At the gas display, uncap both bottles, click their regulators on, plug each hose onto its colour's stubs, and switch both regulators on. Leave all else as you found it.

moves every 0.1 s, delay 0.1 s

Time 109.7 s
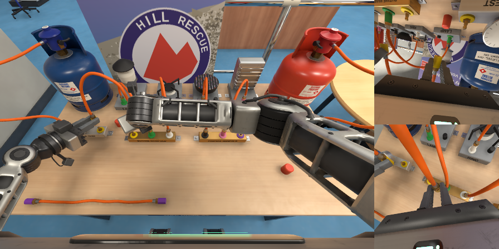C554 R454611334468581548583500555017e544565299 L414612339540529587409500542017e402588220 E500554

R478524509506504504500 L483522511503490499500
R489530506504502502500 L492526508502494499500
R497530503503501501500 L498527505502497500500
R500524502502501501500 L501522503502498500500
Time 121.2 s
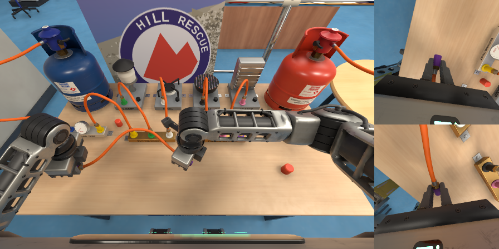C554 R503621303491599506552500585017e580567294 L418621295479598497487500599017e398586235 E500554

R533497517507513510500 L557495512502495487500e505502530
R534496516507513510500 L557494514502495487500e514507529
R535496516508514509500 L557493515503495487500e520510527
R536496516509514509500 L557493516503494487500e520508527
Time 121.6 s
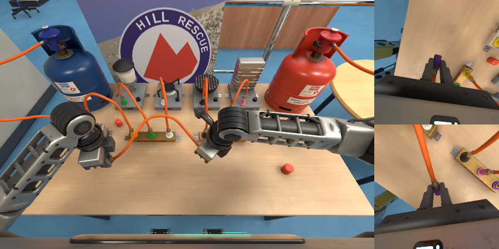C554 R515620309480596517566500575017e595565286 L439619300495600498480500598017e401588245 E500554

R537496516509514508500 L556492516503494487500e524509524
R537495517509514508500 L556492515503495487500e531511519
R537496517510515508500 L557492514504495487500e535513515
R536496516511515507500 L557492514504495488500e536511513
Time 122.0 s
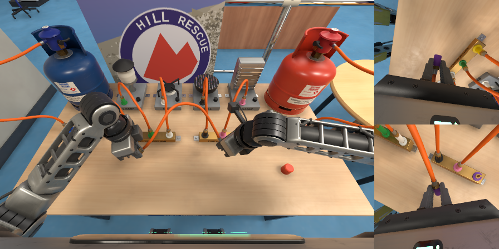C554 R531618316474590535581500559017e611560273 L463615306513599503473501596017e412592255 E500554

R536496516511515506500 L556492513504496488500e536509512
R535495516511514505500 L556492512504497488500e537508508
R535495516511514505500 L556492511504497489500e540508504
R536495516511515505500 L557492512504496489500e539505504
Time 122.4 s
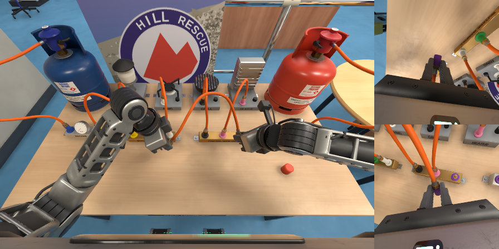C554 R546616323476580554591500540017e620555260 L488612312530595509467501594017e427596260 E500554

R537496516511515504500 L556494513505496489500
R537495516511514503500 L555495515505496489500
R537494516512514502500 L554495517505496488500e537500499
R537495516512515502500 L553496519505497488500e538499497
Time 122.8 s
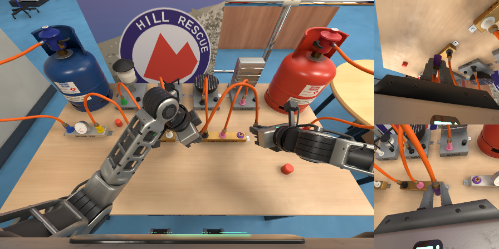C554 R564614330487567573598500517017e625550250 L515609319546587518461501592017e448597262 E500554

R536495515511514501500 L551497520506496489500e525495505
R536495515511514500500 L549498521506496490500e513492515
R535495514511514500500 L547500521506496489500e509491518
R535498513511513500500 L545503522505496489500e510491516
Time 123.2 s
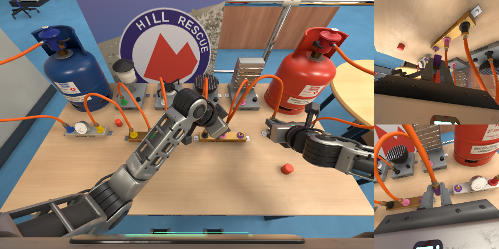C554 R577612336501556583600500499017e625549248 L534608326556579527457500590017e455595265 E500554

R534501513511512499500 L543506521505496490500e513491512
R530507513510512498500 L539511519505497491500e514491510
R523515511508511498500 L531520515505497492500e509494506
R515523509506508499500 L521527511504498493500e505497503
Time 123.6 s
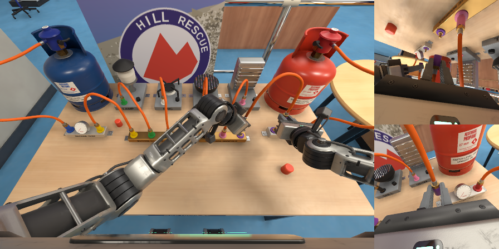C554 R591613342517543589598500481017e624552247 L552612334564568535452500588017e461591271 E500554

R508528506504505499500 L511530507503498495500e501499501
R503528504503503499500 L504530504e499500501
R501523501501502499500 L500525502
R500515501501502500500 L500517501500500499500
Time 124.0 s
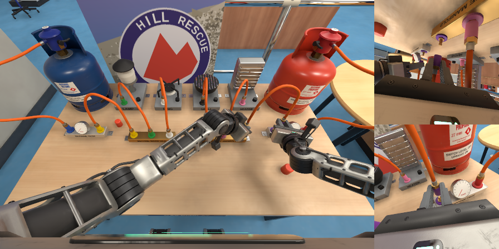C554 R594625344524537590597500475017e619563249 L557624337567563538450500587017e463590271 E500554

R500507501 L500508500
R499502500500500500500
hold
hold
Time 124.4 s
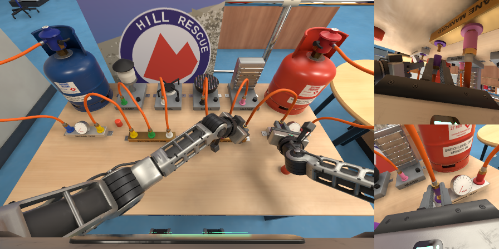C554 R594628344525537590596500473017e617566249 L557627337568562538450501587017e463590271 E500554

R500502500 L500504500
R500504499 L499507499
R500506499 L500508499
R500506499 L500508500
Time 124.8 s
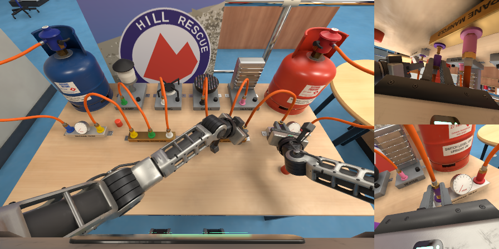C554 R594629344525537590596500473017e617566249 L556629337568562539450501587017e463591271 E500554

R500507500 L501507500
R500507501 L501507500
hold
R501503500
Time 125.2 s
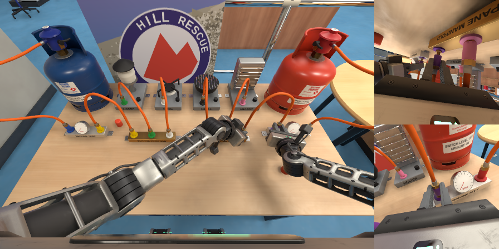C554 R594631344525536590596500473017e616568249 L557631337568562539450500587017e464591271 E500554

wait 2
R501510499 L499512500e497499504
R500517497 L498520499e496499504
R499521496 L496526498e498500501
R499524495 L495532498e501501499
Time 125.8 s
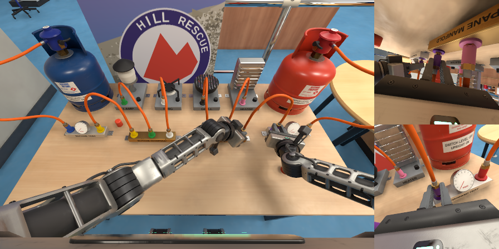C554 R594632345525533591596500473017e615570250 L557633338569560540450500587017e463590272 E500554

R499525494 L495531498e502501499
R499522495 L495527498e502501499
R500512497 L497517499e502499501
R501505500 L500507500e503498502
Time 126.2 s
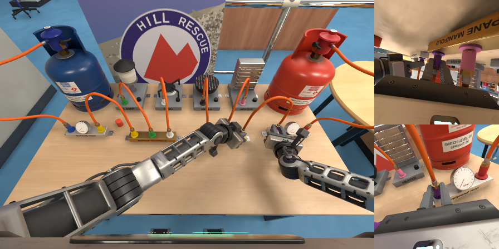C554 R595633345526532591596500473017e615571251 L557634338571557541450500587017e463591272 E500554

R501503500 L500505500e503498502
Le503498502
hold
L500504500499500502500
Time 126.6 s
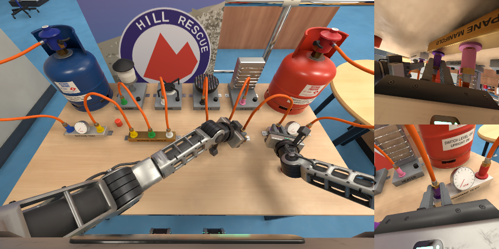C554 R594633344525536590596500473017e615570249 L557633337569561539450500587017e463590272 E500554

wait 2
R501500500 L500501500
R501498500 L500498500
R501497500
hold
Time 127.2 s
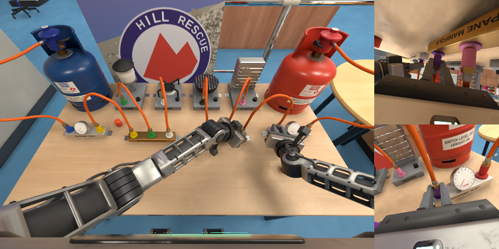C554 R594633344524537590596500474017e615569249 L556633337568562539450500587017e462590271 E500554

hold
R501498500500500499514 L500499500500500500514
R501499500 L500500500
R500500499 L499501499
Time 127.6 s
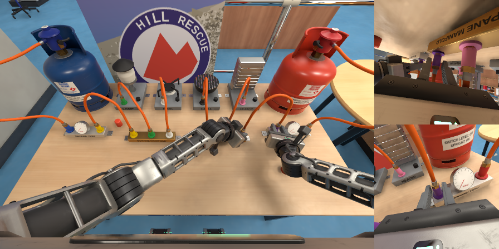C554 R594633344525537590596500474031e615569249 L557633337568562539450500586031e463590271 E500554

R499501497 L498502498
R496495490 L492501495
R494487481 L485498491500501501500
R492479471500501500500e513481490 L478494486501502501500e479513483
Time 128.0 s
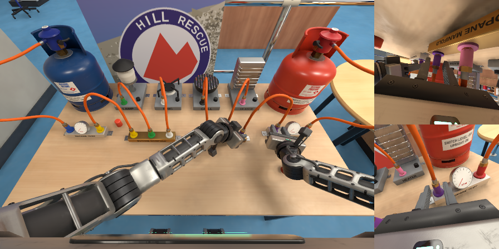C554 R593630340525537590596500474031e617567247 L553633335568562539450500587031e459592269 E500554

R491473466501501500497 L474489481504503501500e479516473
R494468472501503500500 L477480476511509502500e480516468
R497466482501505500497 L483471473518515504500e481513470
R500468494502506500500 L490467474522518505500e479507482
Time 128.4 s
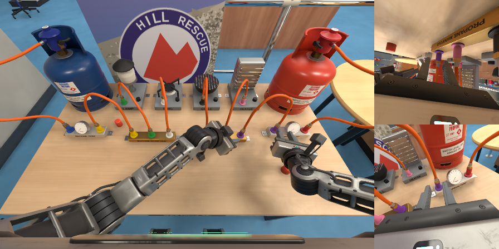C554 R590619329527536589596500471025e622560244 L544626327570560539459489590031e452597260 E500554

R501472500502506500500 L495467476524518506500e476502496
R503474505502506500500 L498467478525518506500
R503475507502506500495 L499467479525518506503
R504474509502506500500 L498468481525517506500
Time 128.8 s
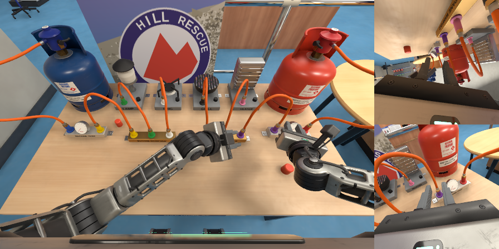C554 R591607329535534587593501462020e624556244 L542612317576552540485454588032e442599256 E500554

R504473510502506499496 L494469484526515507500
R505472511502507499500 L487471489526513508500
R505470512502508499496 L480473494527510509500e472490513
R506466514503509499500 L470478502526507512500
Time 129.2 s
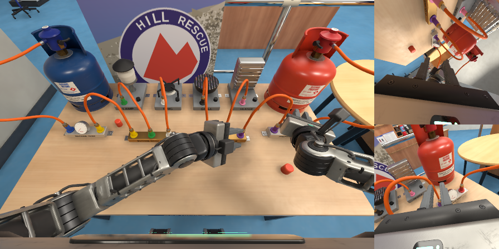C554 R593596333544531584589501454012e623555246 L538599311579545542509424564034e433597260 E500554

R507464515503510499497 L460483511524503514500
R507466515502509499500 L453490520520499514500
R506470515501508499500 L451495526516496513500e464483504
R506473516501509499500 L450495530513493514500e469483504
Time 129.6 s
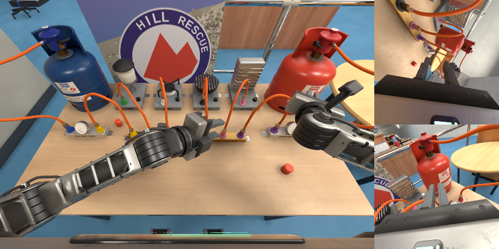C554 R595581339555528579582502442009e622557251 L520593316571544555527411536034e418592264 E500554

R507474517502509498500 L451493532512490514503e475486502
R507476519502509498500 L452488533513487513500e483490501
R507478520502509499503 L454483534514484514500e490492503
R507481522502509499503 L456477535514481515500
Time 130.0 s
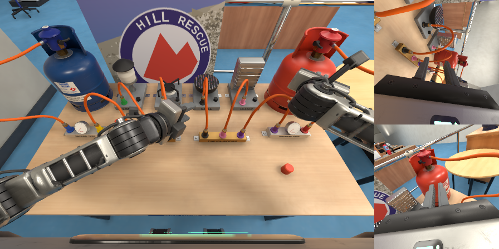C554 R599569348567525570572502431012e616561262 L497587332548543576542412523037e406585266 E500554

R507483523502509498495 L459472535513479515500
R507486524501509498500e484502527 L461470535512478515500
R506488524501508499500 L462469534511477516500
R506490523501508499500 L459471532509478517500e513491525
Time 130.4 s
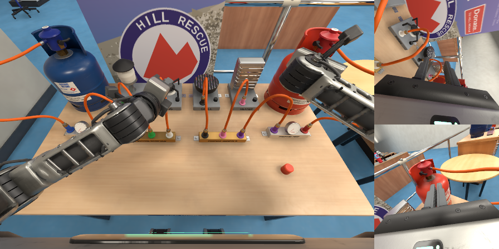C554 R601563357575522562564501423004e611562270 L482577345517536592553418522037e409584270 E500554

R505491521501508499500 L456475530506479518500e506486523
R505492519501507498500 L453479529504481518500e500484520
R505493518501506498495 L451481528502482517500e497484516
R505493517501505499500 L450484527500484516500e493483513
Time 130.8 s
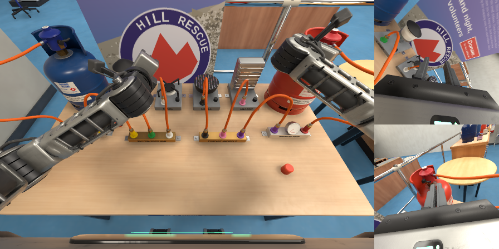C554 R604560366582520553554501416004e604562280 L463566358481528594565431533037e412579279 E500554

R504493516501505499500 L450486525498485516500e491483511
R503494515500505499500 L449488524497486515500e490484509
R503495514500505499500 L448489523496487514500e489483508
R504495514500504499500 L448490522495488513500e489483507
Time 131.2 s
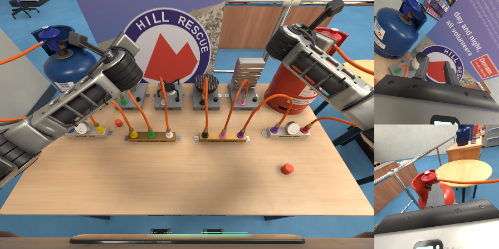C554 R605557373586518547548501412000e598560287 L441560369455523586569448550037e409572284 E500554

R504495513500504499500 L448491522494488513500e491483506
R504495513500505499500 L449491522493488512500e494484507
R503496513500505499500 L449492522493488512500e496484508
R503497513500504499500 L449493521492488512500e498484509
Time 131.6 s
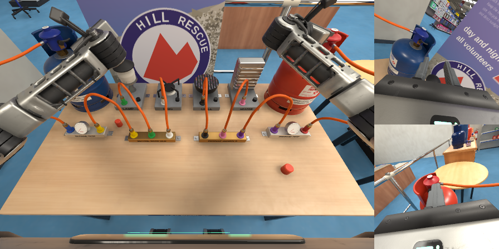C554 R607555379590517540540500409000e590557294 L416556379434520573566469568037e404563288 E500554

R503496513500504499500 L450493521491488511500e501484511
R504497512500505499500 L452493520490488511500e505484513
R503499512500505499500 L455495519490488511500e509483515
R502502508500504499500 L470500513491490510500e511488512
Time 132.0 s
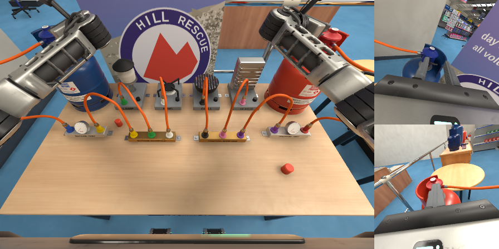C554 R609553384593516534535500406000e585554298 L397553387421517559557488581037e405557292 E500554

R501505503500503499500 L486504506492494507500
L498504502495497504500
R500501500 L500501501
hold
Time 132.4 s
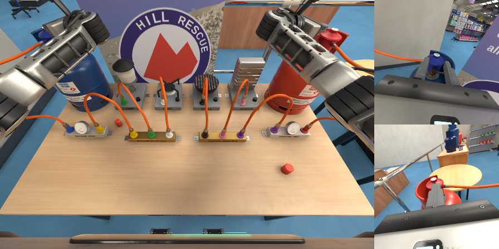C554 R609555385594515531531499405000e581553300 L391554390415515550550500586037e409554296 E500554

hold
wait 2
R500501500
L500501500
hold
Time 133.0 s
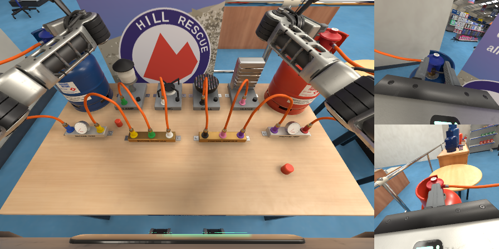C554 R609555385594515531531499405000e581553300 L391554390415515550551500586037e409554296 E500554

hold
hold
R500502500 L500503500
R500509500e500509500 L501509500e500509500
R500518500e500518500 L501518500e500518500
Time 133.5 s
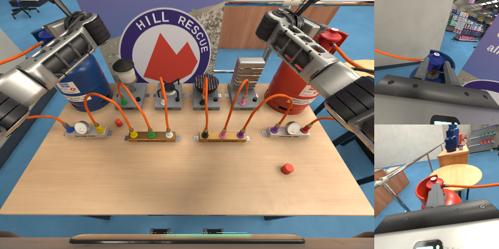C554 R609555385594515531531500405000e581553300 L391555390415515550551500586037e410554297 E500554

R500524500e500523500 L500524500e500523500
R500525500e500523500 L500525500e501523499
R500524500e499522500 L500524500e501523500
R500520500e500520500 L500520500e500521500
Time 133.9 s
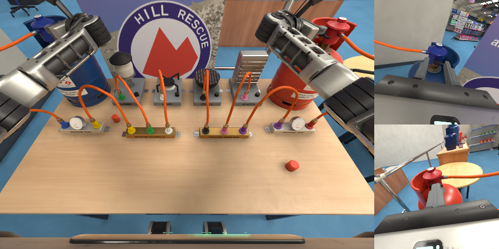C554 R609557385594515531531499405000e581554300 L392556390415515550551500586037e410555296 E500554

R500511500e501515501 L500512500e499515501
R500503500
L500499500
hold
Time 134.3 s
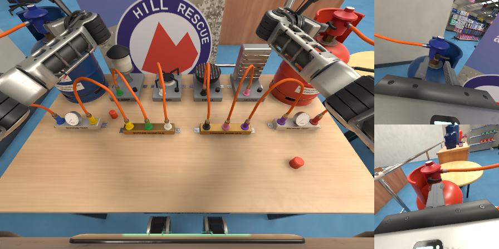C554 R609555385594515531531499405000e581553300 L392555390415515550551500586037e410554296 E500554

hold
hold
R509509500501499501500 L492510505500498500500
R518516501501497501500 L484517510500496500500
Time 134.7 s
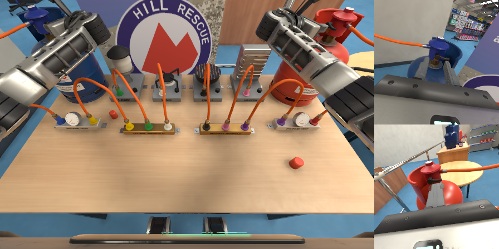C554 R610556385594515531532500405000e582554300 L390556391414515549550500587037e411554297 E500554

R524515503 L481515512
R522507504 L482506510500499500500
R514496503 L487497506
R505488500 L496489504
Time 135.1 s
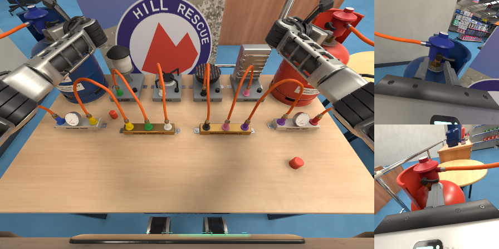C554 R618560387593515533534500406000e584555298 L383560394413515546547500588037e413553299 E500554

R500484499 L501485502500500500500
R500483499 L501480501
R500486500 L500482499
R500487502 L499485498
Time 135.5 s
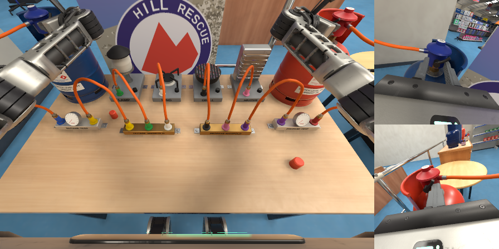C554 R619554386593516533534500406000e586553298 L383555395413516546547501588037e413551299 E500554

R499490504 L497489495
R498495506 L496494493
R498498508 L495498492
R497499508 L496500493
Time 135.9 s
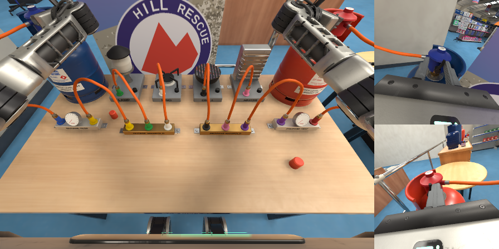C554 R619551389593515533533501406000e583550301 L382550393413515547547500588037e410550298 E500554

R498501505 L497502495
L499502498
R499500498500499500500 L502502500
R498500495 L505501501
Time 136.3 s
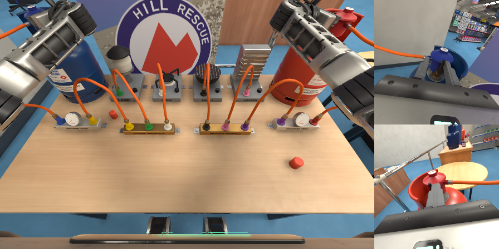C554 R618551390593515534534501406000e582549301 L382550392413515547547500588037e409551297 E500554

R498500495
L502500501
hold
hold
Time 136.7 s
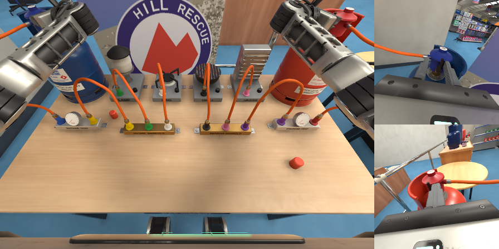C554 R617551389593515534534500406000e584550300 L383551392413515546547500588037e410551298 E500554

R491498495 L512498496
R481496489500500500514 L524496490500500500506
R476493482 L533492482e498503498
R476490477500500500540 L534487474500500500524
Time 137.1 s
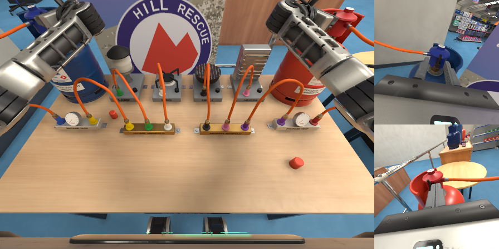C554 R612550386593515534534500406013e584552300 L390550389413515547547500588037e411552298 E500554

R483485474500500500537e514502492 L528483466
R491483473500501500530e516499492 L519481461500499500533
R498485478e514498493 L510483465
R499490484 L506487474
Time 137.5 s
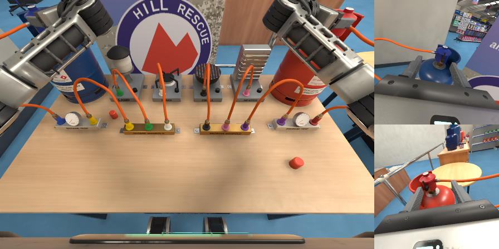C554 R606543374593515534534500406070e591553296 L401542374413515547547500588070e405553294 E500554

R500494492 L503494487
L501498496
hold
hold
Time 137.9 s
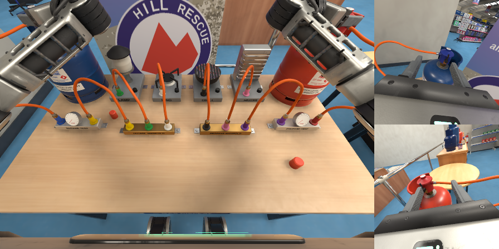C554 R606541372593515534534500406070e592553295 L401540370413515546547500588070e404553293 E500554

hold
hold
hold
hold
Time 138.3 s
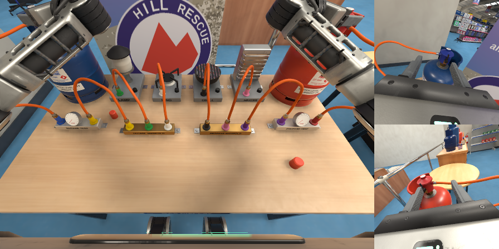C554 R606541372593515534534500406070e592553295 L401540370413515546547500588070e404553293 E500554

hold
hold
hold
hold
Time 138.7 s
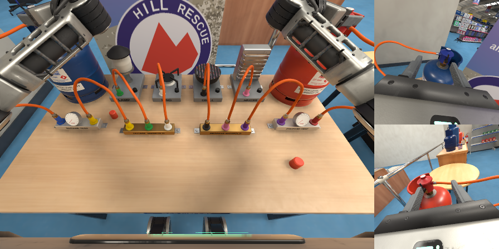C554 R606541372593515534534500406070e592553295 L401540370413515546547500588070e404553293 E500554

done
